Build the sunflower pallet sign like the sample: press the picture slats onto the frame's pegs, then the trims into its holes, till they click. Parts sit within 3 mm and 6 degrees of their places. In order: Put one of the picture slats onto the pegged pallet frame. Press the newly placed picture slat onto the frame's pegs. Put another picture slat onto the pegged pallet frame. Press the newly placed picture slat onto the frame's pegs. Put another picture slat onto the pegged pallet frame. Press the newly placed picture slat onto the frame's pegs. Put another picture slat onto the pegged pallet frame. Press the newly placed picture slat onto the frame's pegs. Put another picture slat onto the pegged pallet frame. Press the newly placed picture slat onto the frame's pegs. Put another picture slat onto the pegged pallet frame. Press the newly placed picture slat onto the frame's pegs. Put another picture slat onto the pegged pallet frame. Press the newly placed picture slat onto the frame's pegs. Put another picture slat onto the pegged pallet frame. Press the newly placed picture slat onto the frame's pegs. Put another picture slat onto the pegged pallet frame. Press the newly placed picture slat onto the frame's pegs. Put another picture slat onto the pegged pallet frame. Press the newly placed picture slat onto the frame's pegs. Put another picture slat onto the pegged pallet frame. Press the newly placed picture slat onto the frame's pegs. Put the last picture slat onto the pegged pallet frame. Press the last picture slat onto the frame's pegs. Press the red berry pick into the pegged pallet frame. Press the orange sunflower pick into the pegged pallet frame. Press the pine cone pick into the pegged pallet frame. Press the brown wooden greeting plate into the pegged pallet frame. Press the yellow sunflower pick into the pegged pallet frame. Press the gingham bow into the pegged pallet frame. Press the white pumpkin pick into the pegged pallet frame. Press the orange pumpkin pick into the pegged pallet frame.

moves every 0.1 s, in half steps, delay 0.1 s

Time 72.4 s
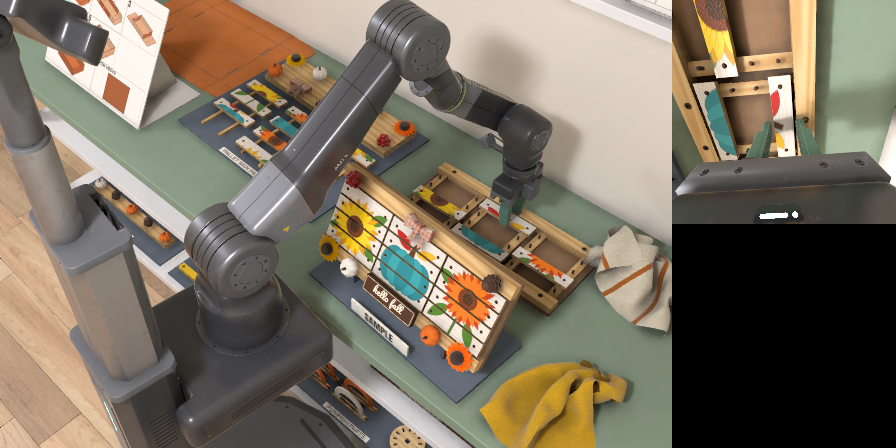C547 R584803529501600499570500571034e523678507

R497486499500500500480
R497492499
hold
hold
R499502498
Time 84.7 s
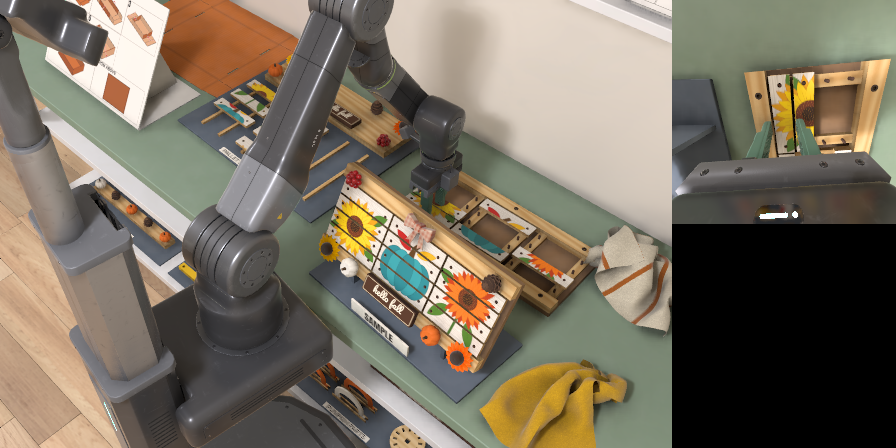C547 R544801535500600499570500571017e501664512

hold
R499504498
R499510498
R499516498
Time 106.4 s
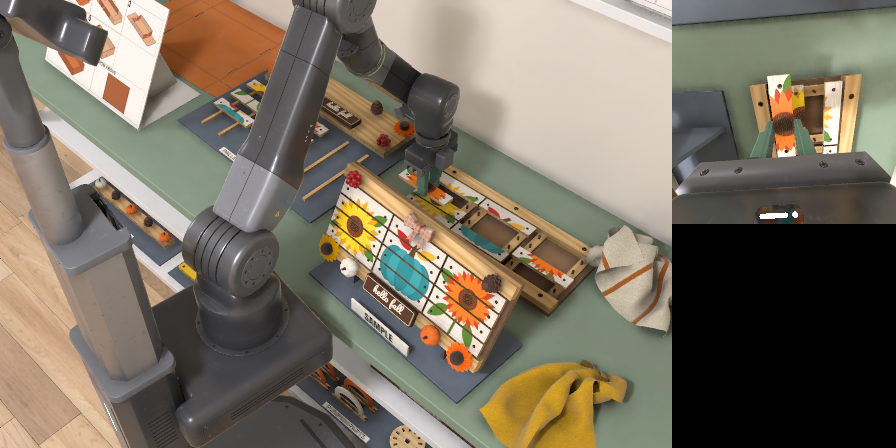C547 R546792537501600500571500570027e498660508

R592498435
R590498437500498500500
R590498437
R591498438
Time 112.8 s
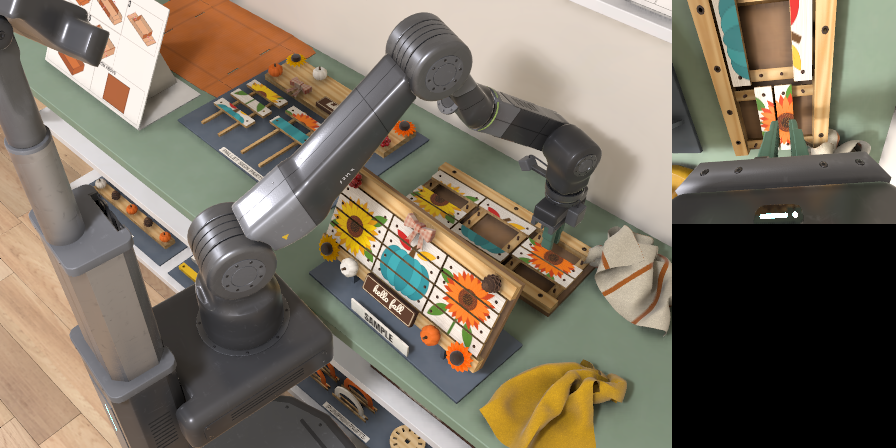C547 R595794505500600499570500571035e527673492

R422486560
R416494564502502499500
R414498566
R414498566
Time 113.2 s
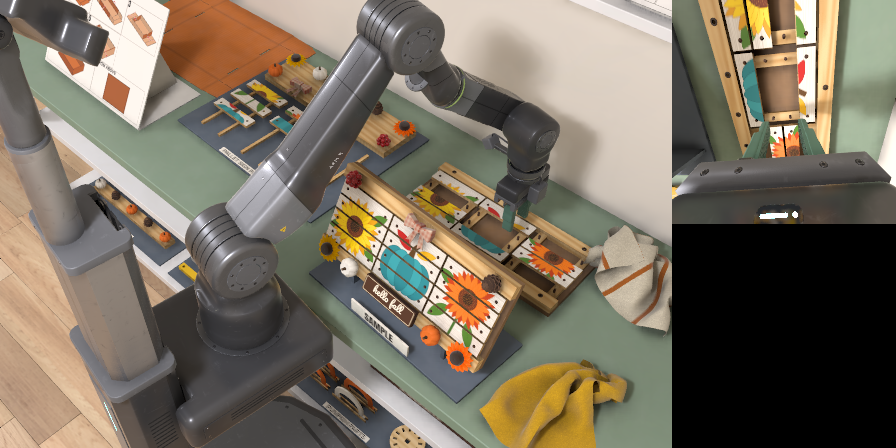C547 R575792521501600500571499571040e516666499

R412498567
R412498567
R414500566
R416500565
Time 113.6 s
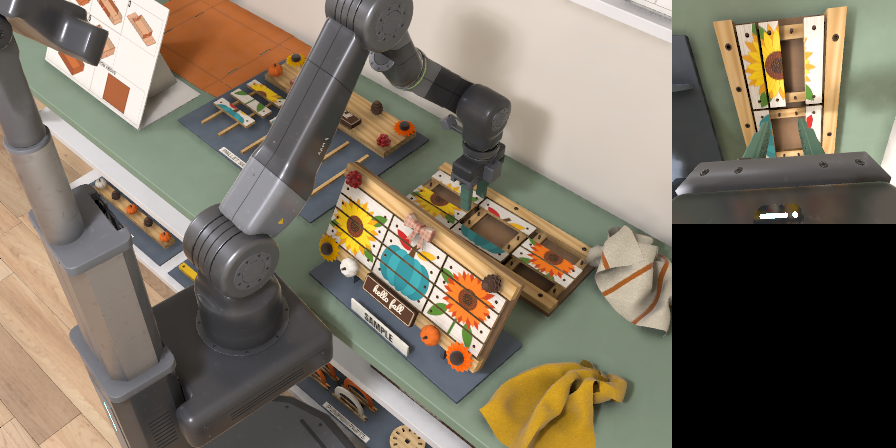C547 R559792534501600500571499571040e505662506

R414500566501502502500
R414498566
R414498566
R414498566
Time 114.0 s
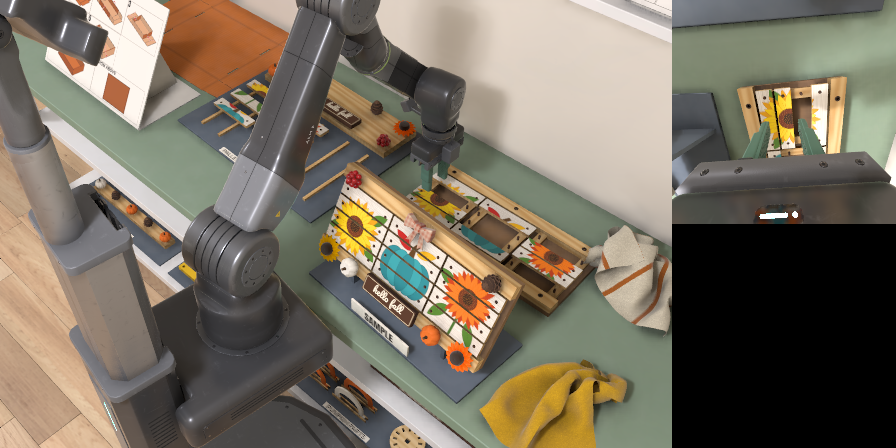C547 R540792548501600500571499570040e494660513

R414498566
R416500565
R416500565
R416498565
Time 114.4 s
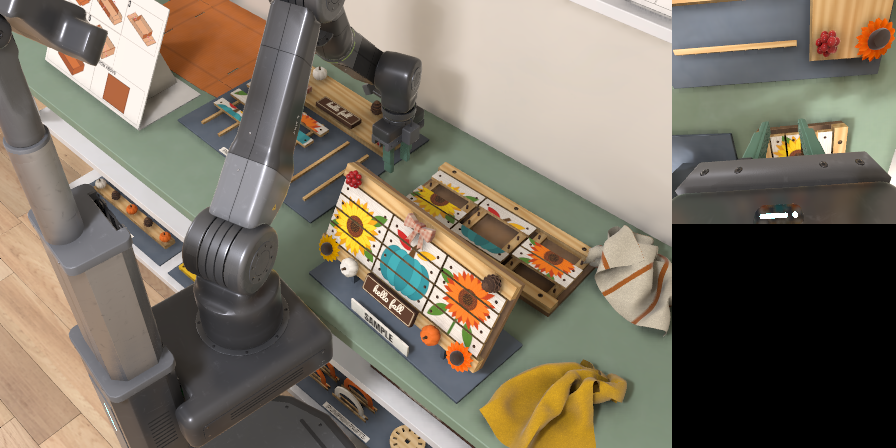C547 R522792562501600500571500570040e482660520

R414498566500502500500
R414500566
R416500565
R416498565501500502500
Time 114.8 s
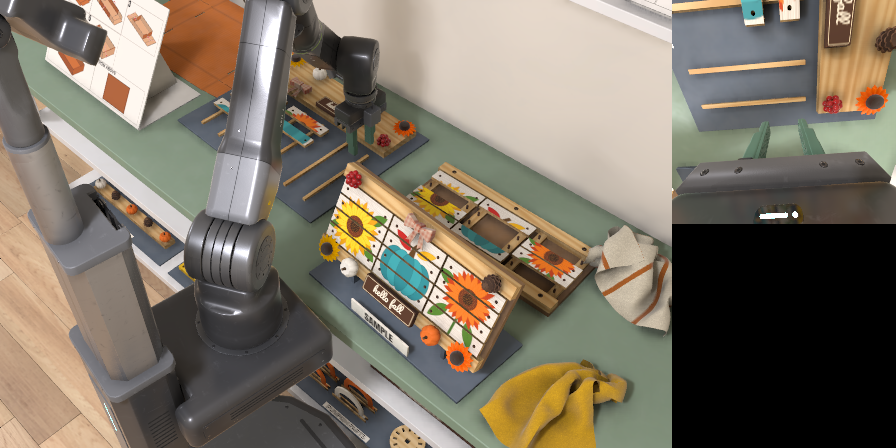C547 R503792577501600499572500569040e471662527

R415498563
R415498563
R416500565
R417502563
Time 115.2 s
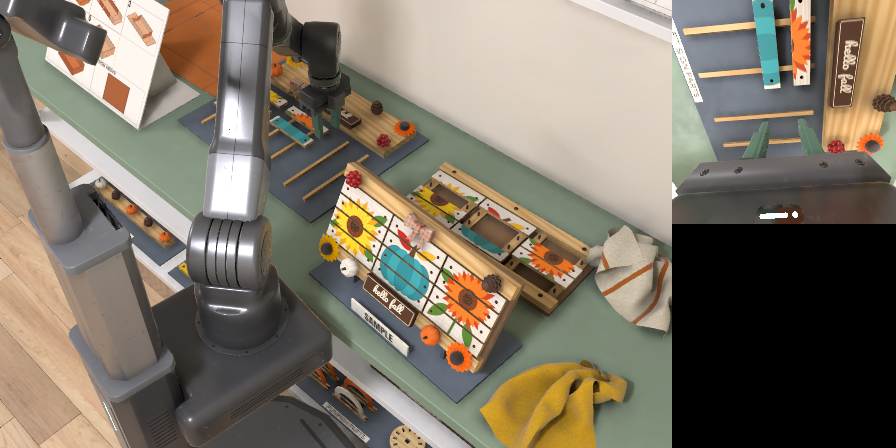C547 R484792591501600499572500569040e460666533

R428508554501502502500
R441512545
R455518533
R467520522
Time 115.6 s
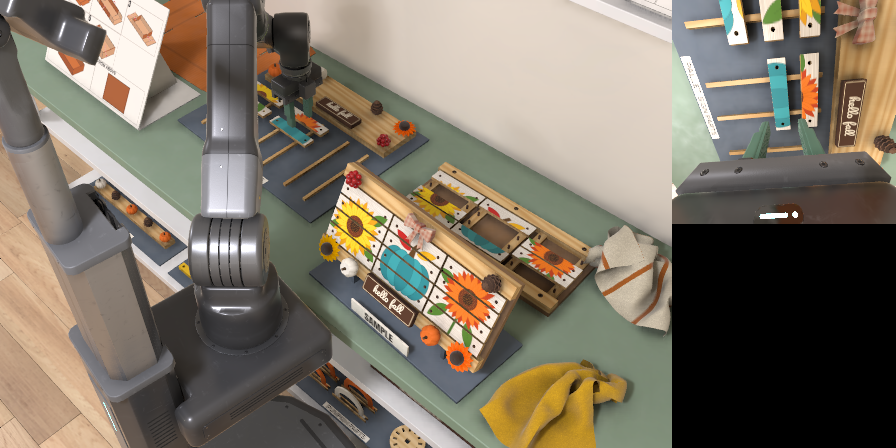C547 R471795602501600499573500569040e453671538

R482518512
R493514504
R497510499
R499504498
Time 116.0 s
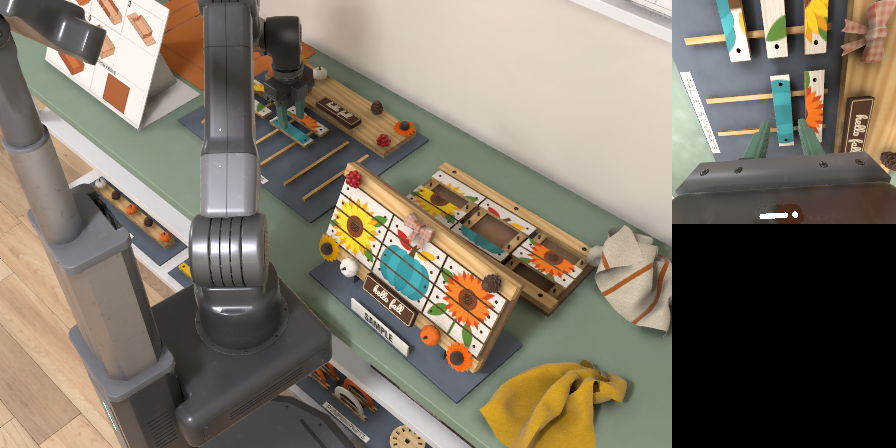C547 R468799604500600499573500569040e452674541

hold
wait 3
R502498496
hold
R501498494
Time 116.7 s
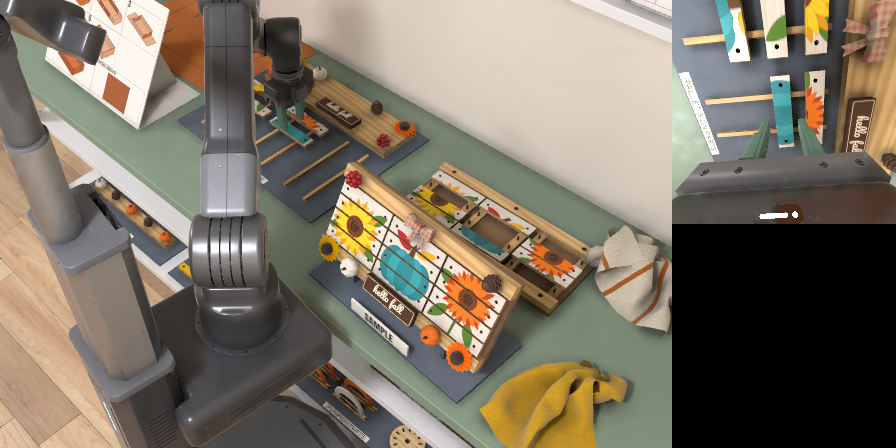C547 R468799604500600499573500569040e452674541

hold
hold
hold
R499520498
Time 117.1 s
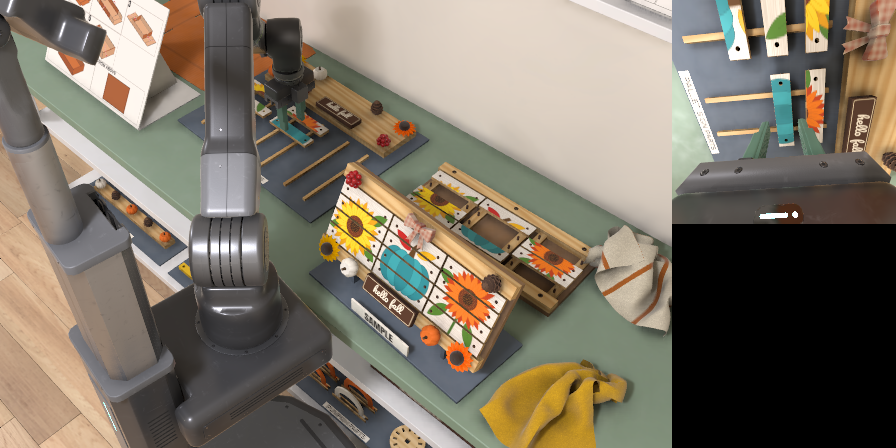C547 R468799603500600499573500569040e452674541

R499538496
R499536496
R501518497
R499506498
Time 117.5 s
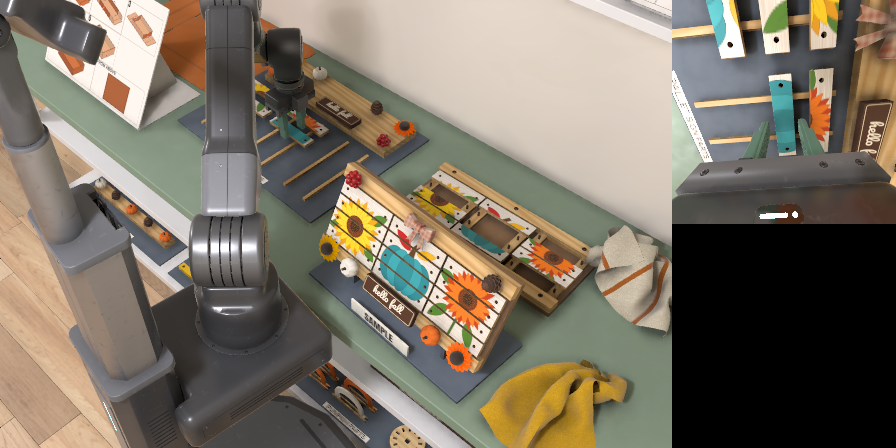C547 R468806603500600499573500569040e452678543

hold
hold
R501498497500500500460
hold
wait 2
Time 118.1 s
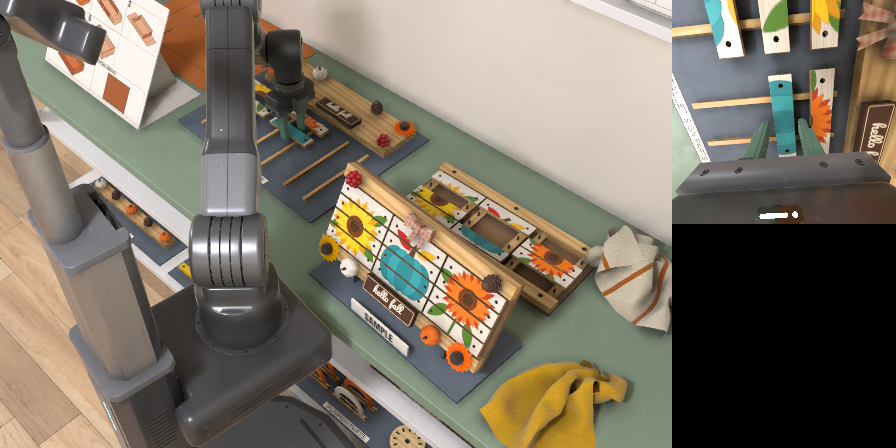C547 R468806603500600499573500569034e452678544

hold
hold
R499496498
R499480498
R499462498
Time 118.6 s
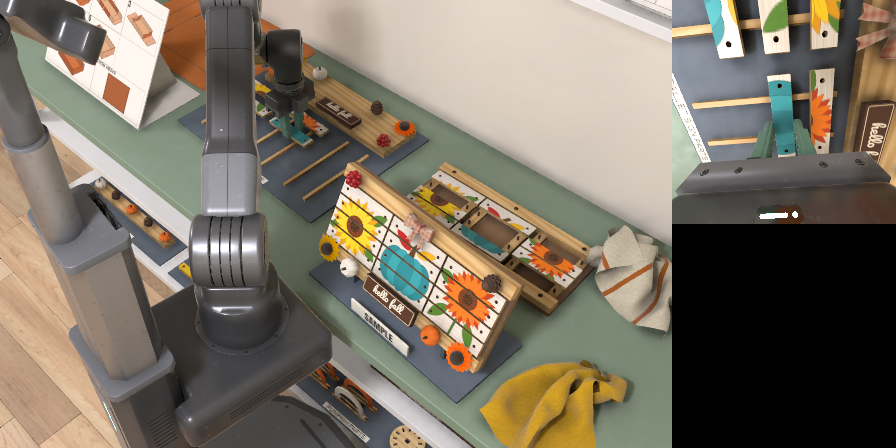C547 R468805603500600499573500569027e452677543

R501456497
R501462497
R501478497
hold
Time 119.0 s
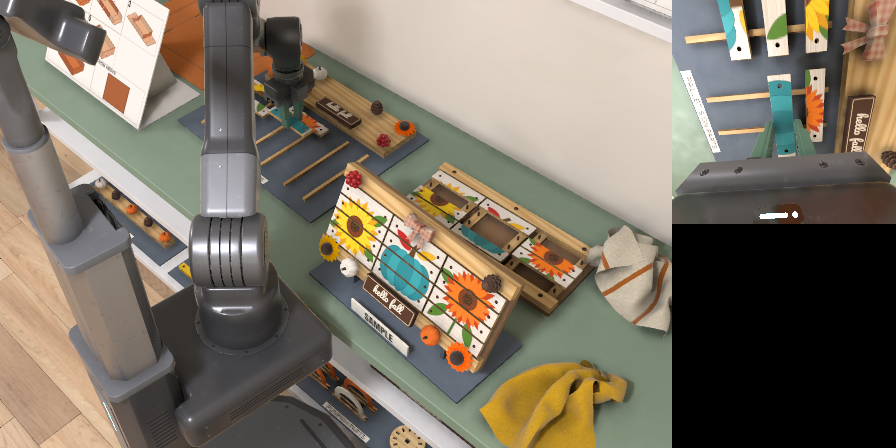C547 R468797603500600499573500569027e452673540

hold
hold
R513484487
R530472473
R553472454
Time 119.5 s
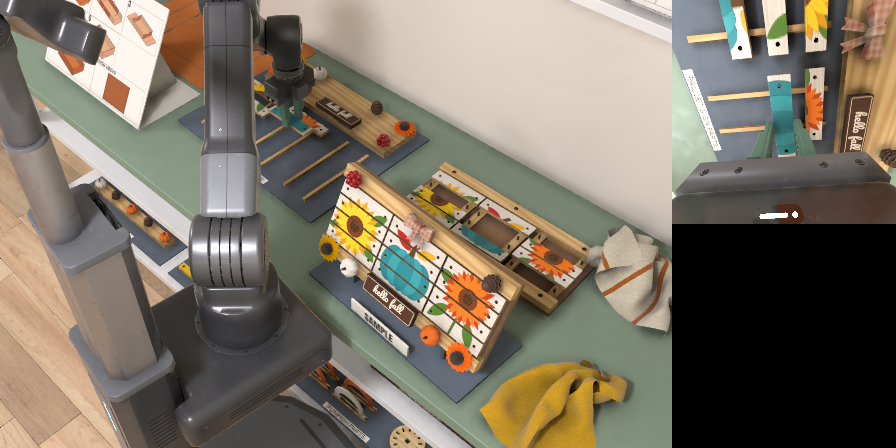C547 R470795602500600499573500569027e454670537

R569480438
R581488431
R584494428499498498500
R585498426
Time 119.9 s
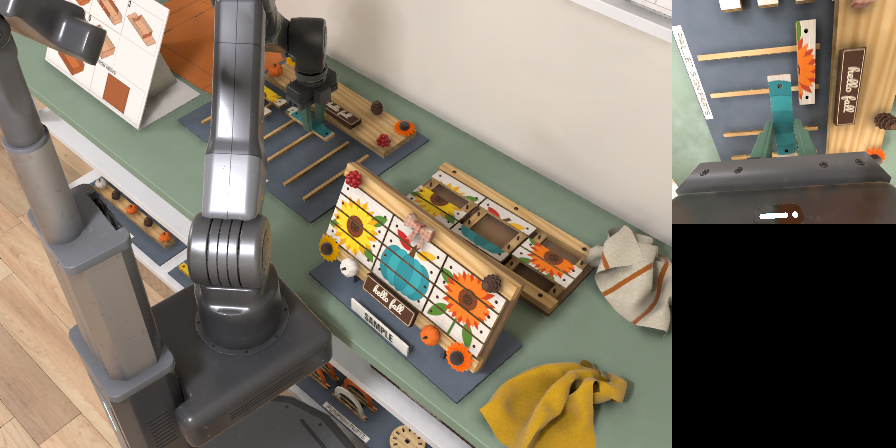C547 R486792589500600500573500569027e463664531

R585498426
R585498426
R585498426
R586498427500498500500
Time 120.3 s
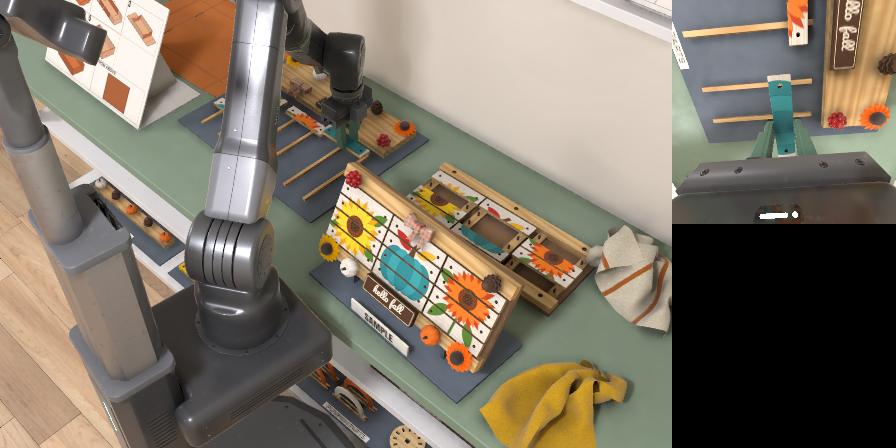C547 R505792573500600499572500569027e474661524

R586498427
R583500427
R583498427
R585498426
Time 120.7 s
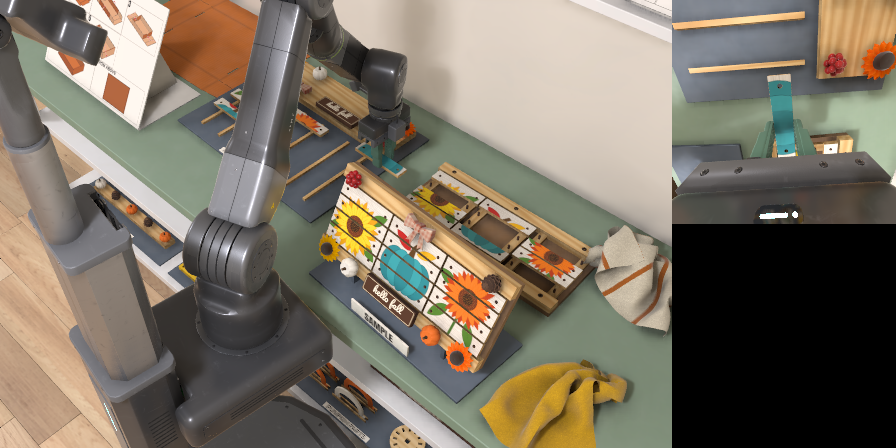C547 R524792558500600499571500570027e486659517

R586498427499498498500
R584498428
R584498428
R585498426
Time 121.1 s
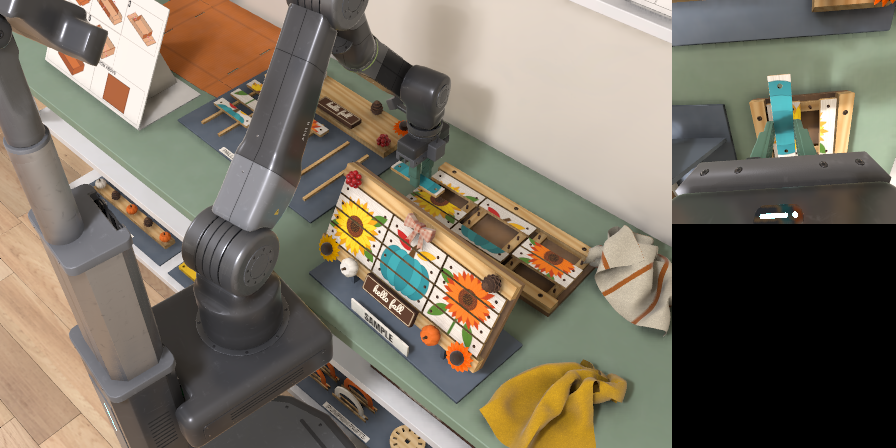C547 R542792543500600499571500571027e497660510

R585500426
R584504428
R579508432499498498500
R566510443
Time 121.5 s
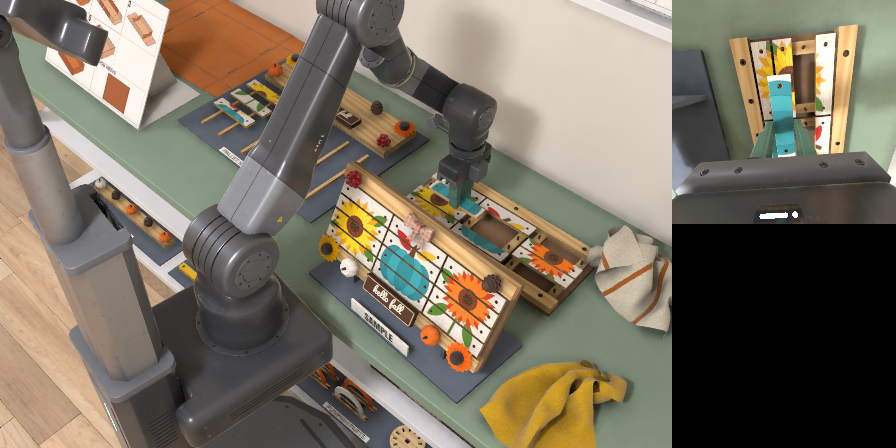C547 R561793527500600499571500571027e509663503

R547514456
R533518470
R524522479
R515520487
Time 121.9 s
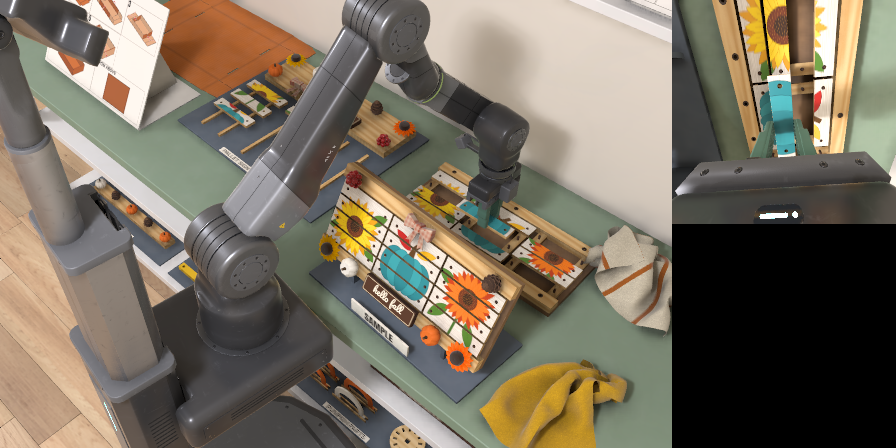C547 R571797519501600499570500571027e516667500

R505516494
R501512497
R499506498
hold
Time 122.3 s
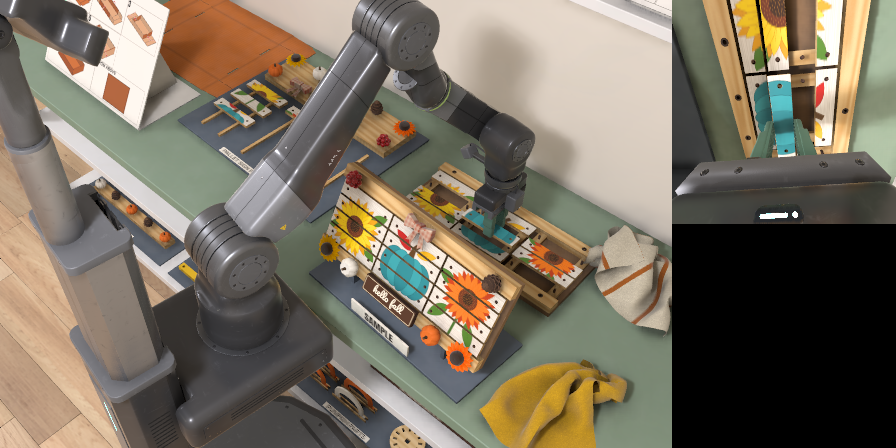C547 R573800517501600499570500571027e518669501

hold
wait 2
R496500501
hold
hold
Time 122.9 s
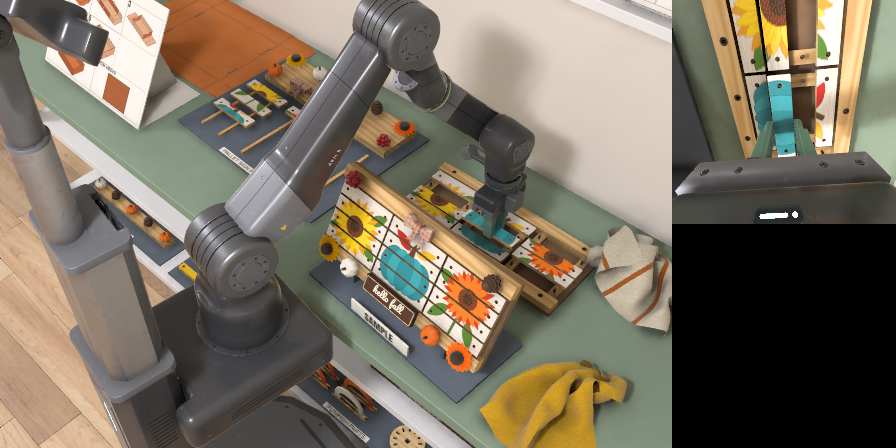C547 R573800518501600499570500571027e517669501

R498498501
hold
hold
R499506498
R499512498
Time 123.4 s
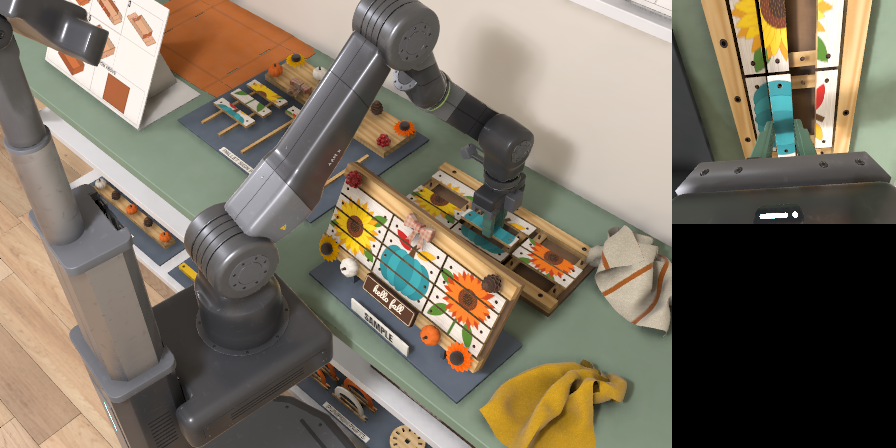C547 R573801518501600499570500571027e518669501

R499514498
R499512498
hold
hold
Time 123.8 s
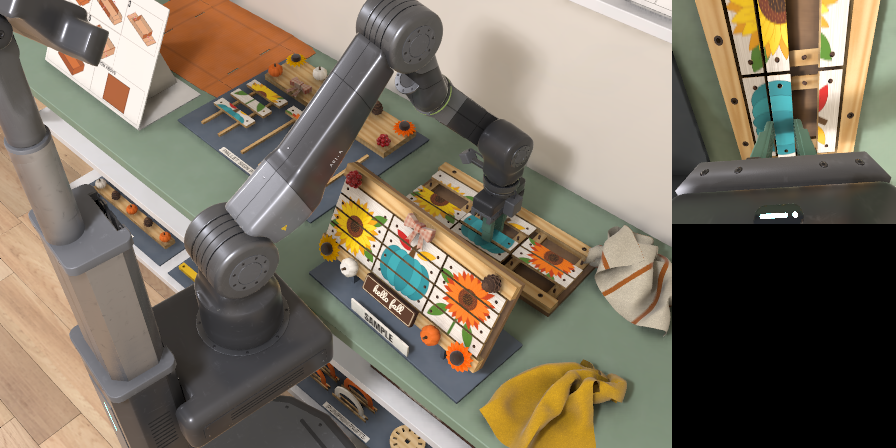C547 R573804518501600499570500571027e519671502

hold
R497498499502500499510
R498498501500500500507
R499498498500500500500
hold
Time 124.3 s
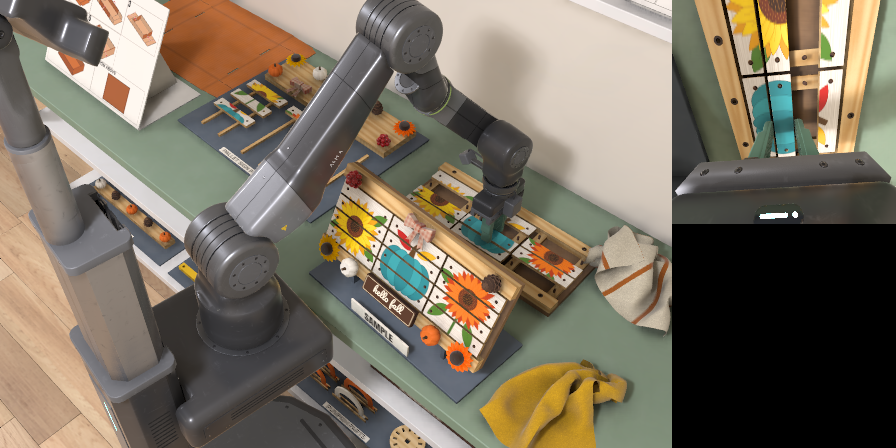C547 R573803518501600499570500571037e519671502

R497494499
R496488501
R496486501501500502480
hold
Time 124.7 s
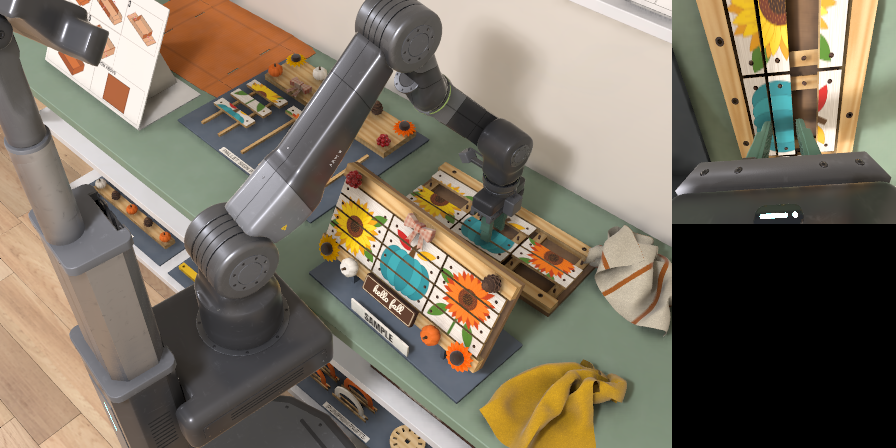C547 R572802518501600499570500571024e518669501

hold
hold
R500502500
R499510498
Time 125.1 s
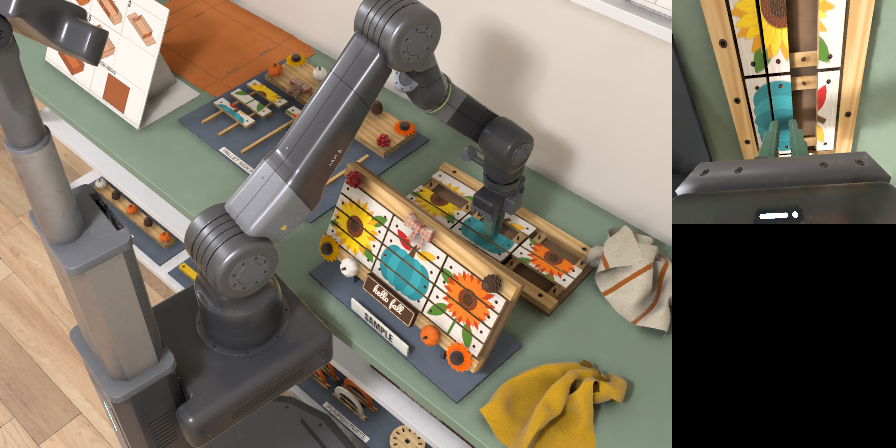C547 R573802518500600500570500571014e518670501

R497516499
R497518499
R498520501
R500526500
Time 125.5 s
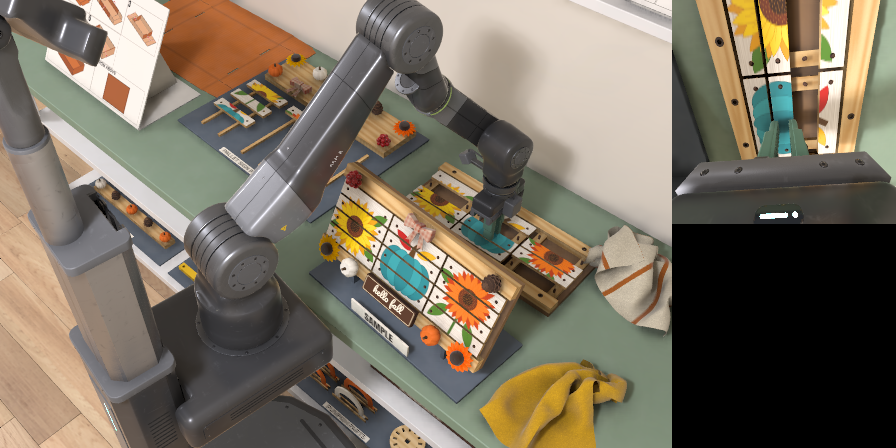C547 R573804518500600500570500571014e519671502

R499528498
hold
hold
R497514499
R497496499
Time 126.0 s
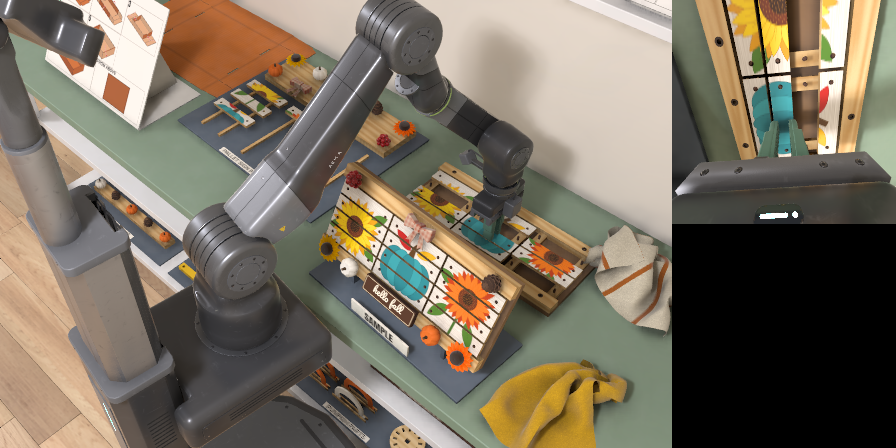C547 R573804518500600500570500571014e519671502

R496476501
R495456503499500498526
R485452513
R472458524
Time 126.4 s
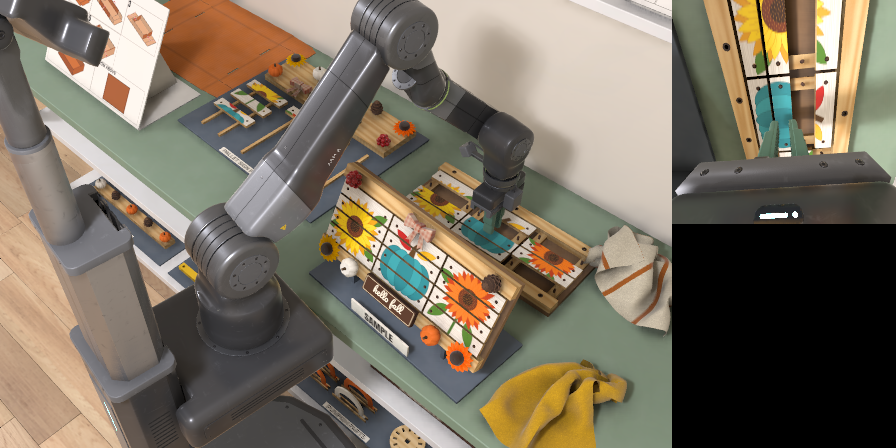C547 R571797519500600499570500571014e515666501

R456470542
R441478559
R429488570
R424494573
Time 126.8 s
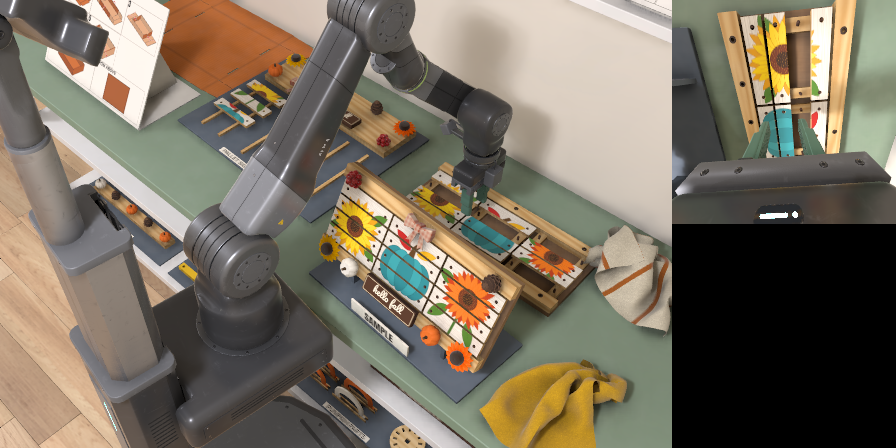C547 R559792531501600499570500571040e506662505

R424498576
R422498577503502501500
R422498577
R424500576
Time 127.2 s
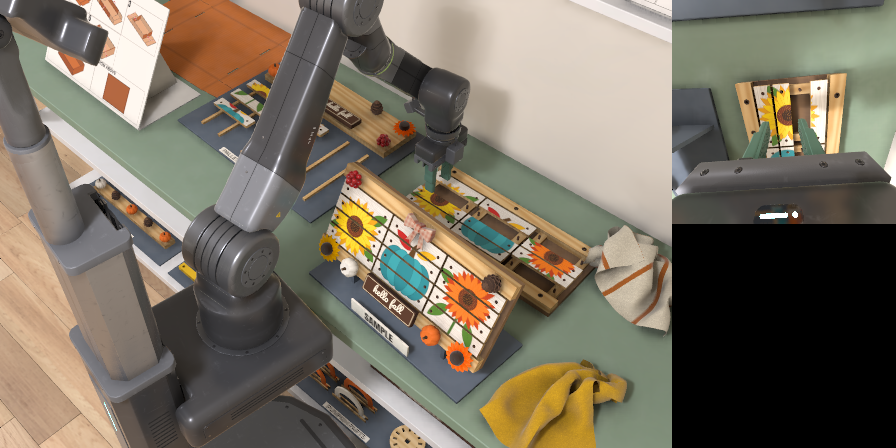C547 R542792548501600500571500571040e495661513

R424500576
R422500574500502500500
R422498574
R424498576
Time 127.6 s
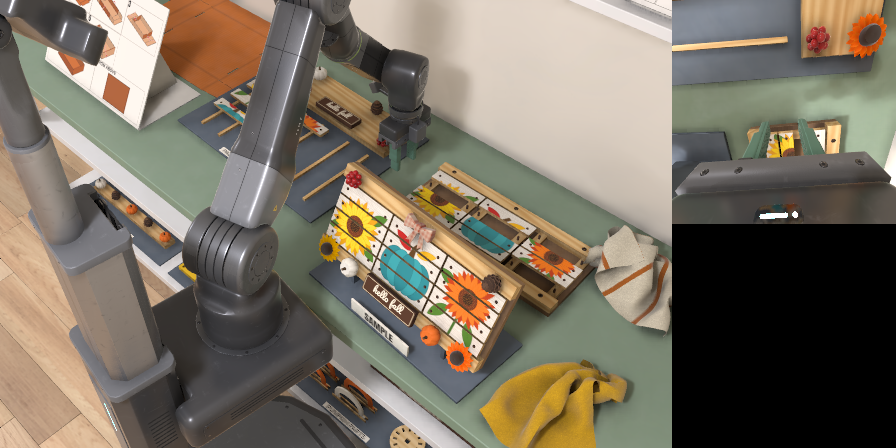C547 R526792565501600499571500570040e485662521

R424498576
R422500574
R422500574501502502500
R424498573
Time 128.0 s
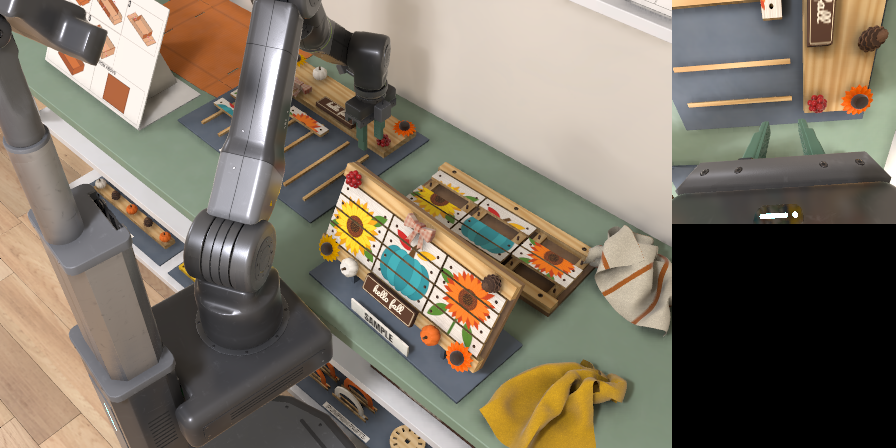C547 R509792581501600499572500569040e474665529

R425498575
R424498576
R422500574
R426504572
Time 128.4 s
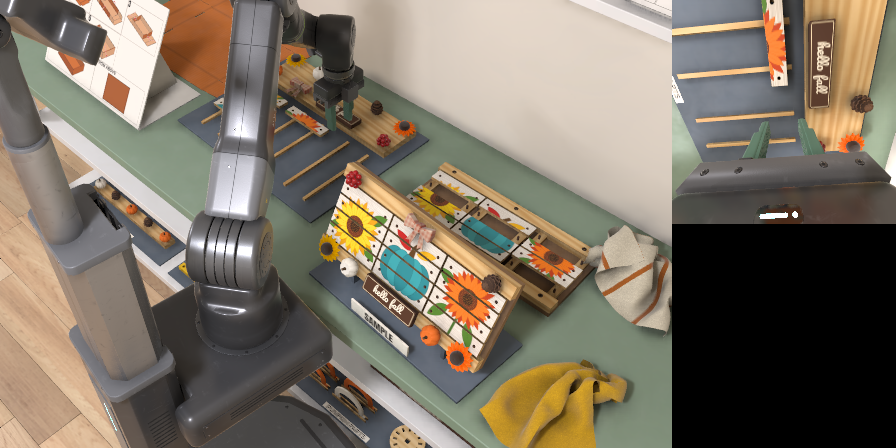C547 R492792598501600499572500569040e465670536

R435508564
R445512554500502500500
R459516540
R470520527
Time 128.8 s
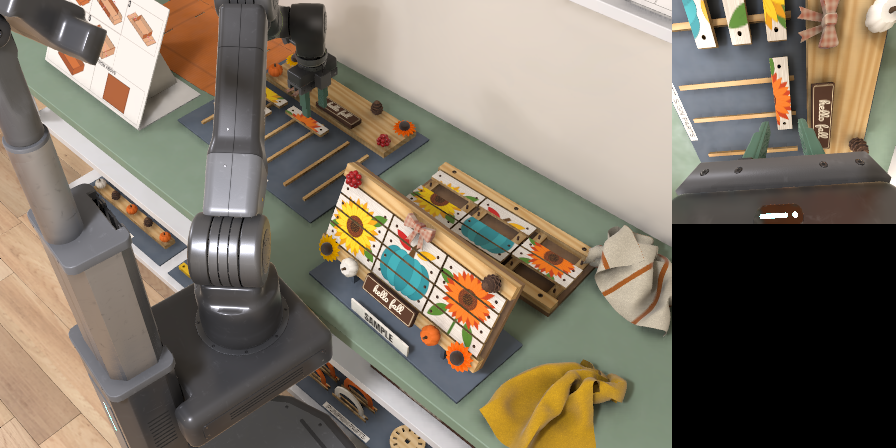C547 R480795610501600498573500569040e458677543

R483518514503500501500
R493516504
R497508499
R499504498
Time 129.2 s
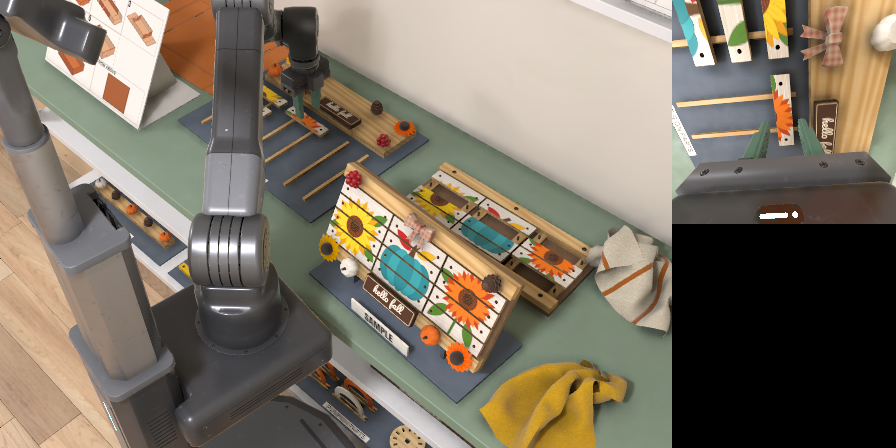C547 R477799613501600499573500569040e457680545

hold
R501500497
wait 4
R499498496
R501498494
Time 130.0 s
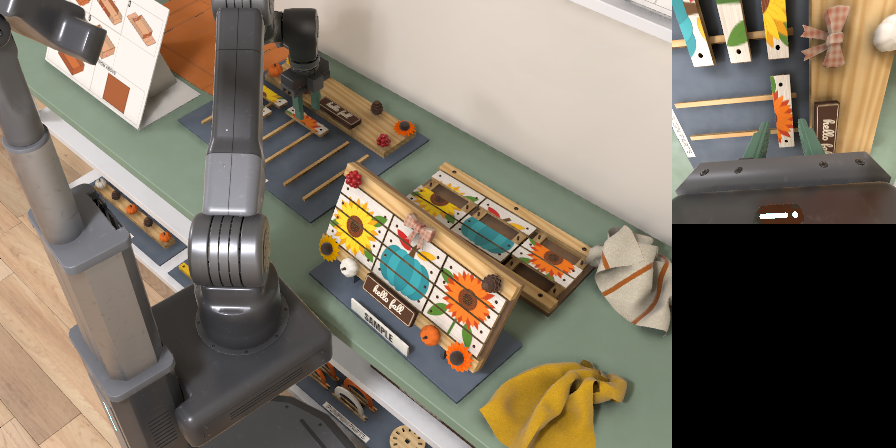C547 R477799613501600500573500569040e457680545

hold
hold
hold
R501518497
R501536497
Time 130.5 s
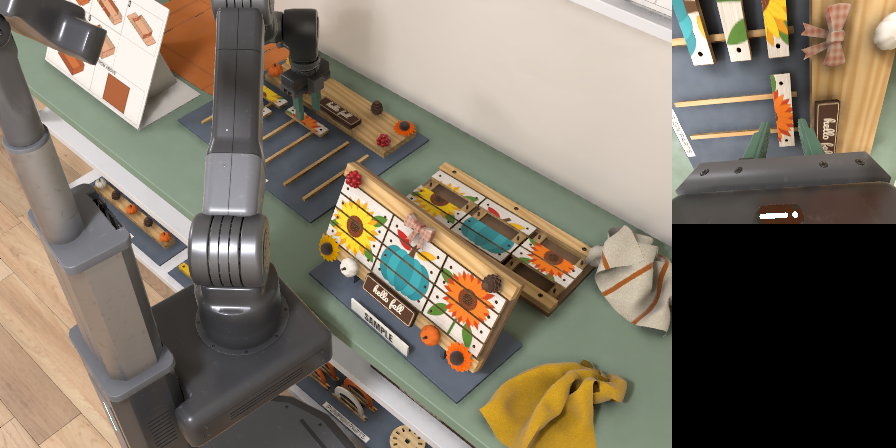C547 R477800612501600500573500569040e457681545

R501534497
R501518497
R501508497
hold
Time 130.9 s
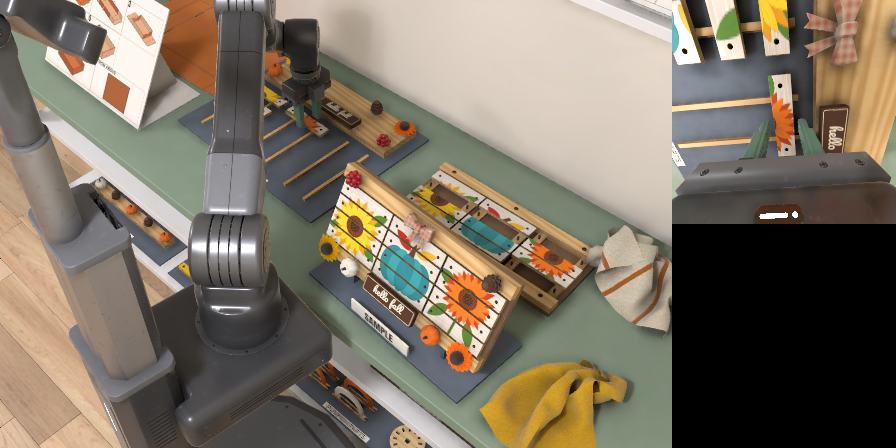C547 R478806612501600499573500569040e457684548

hold
R499498498500500500460
hold
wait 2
R501496497
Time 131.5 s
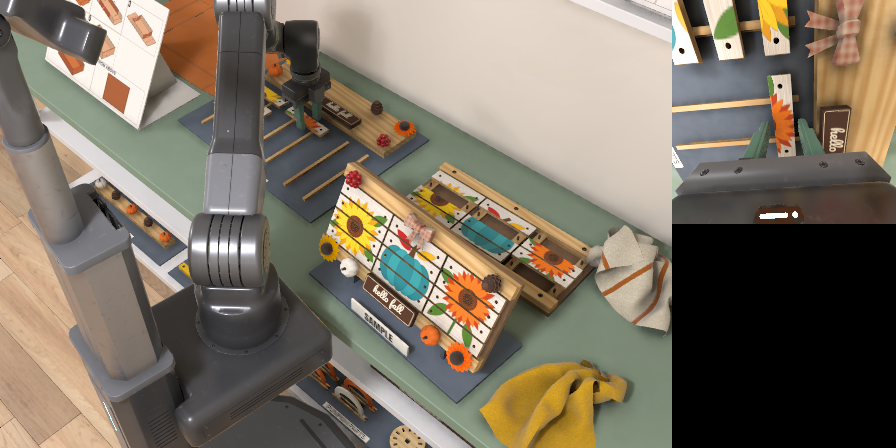C547 R477806612501600499573500569034e457684548

hold
R501494497
R501480497
R499462498
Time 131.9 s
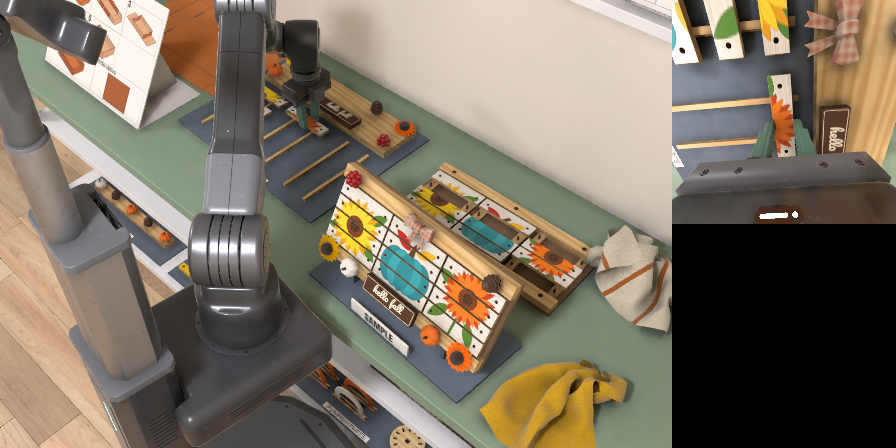C547 R478806612501600499573500569027e457683547

R498456497
R498462497
R501478497
hold
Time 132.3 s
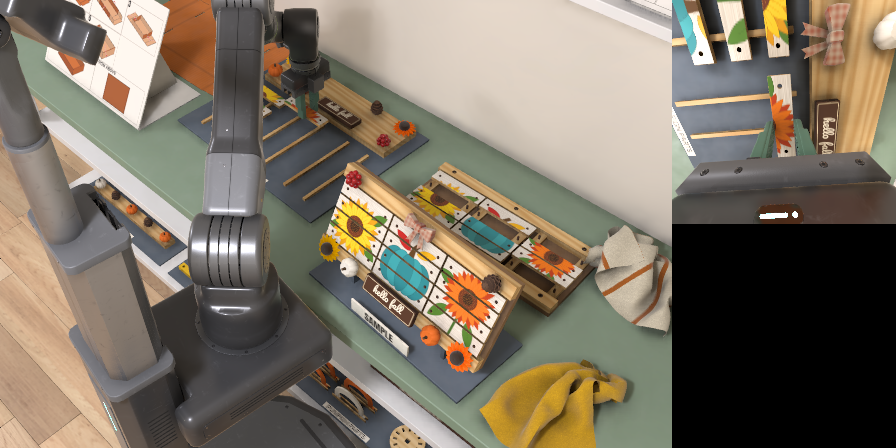C547 R477798612501600500573500569027e457679544

hold
hold
R513486487
R530474473
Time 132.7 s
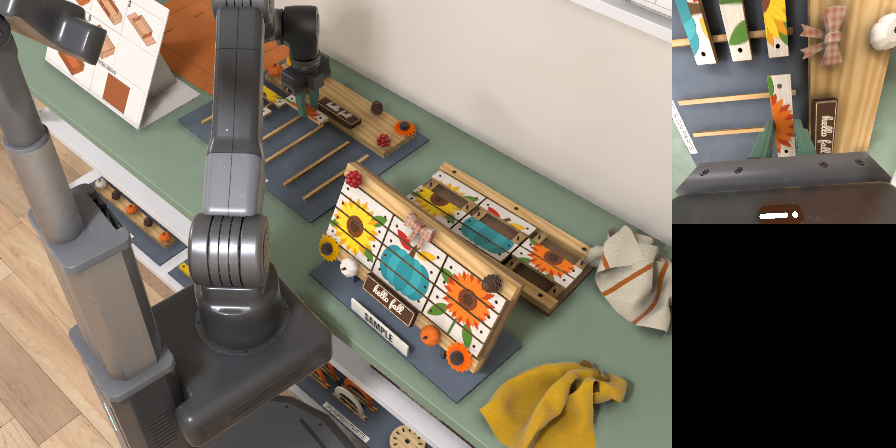C547 R478797612501600499573500569027e457678543

R553472454
R569480438
R579488432
R581494428500498500500
